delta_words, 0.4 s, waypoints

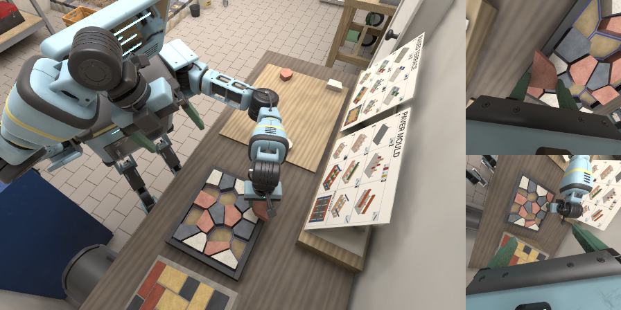R -129 431 342, 36 93 4, 90 -36 23, 110. L 81 818 352, 0 100 0, -100 0 4, 50. Base. Camera 927, -1 83 56, 100 1 0

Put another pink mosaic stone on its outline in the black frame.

R right 0 tipaway 0 L left 58 down 8 near 91 cw 20 close 10 B500500500
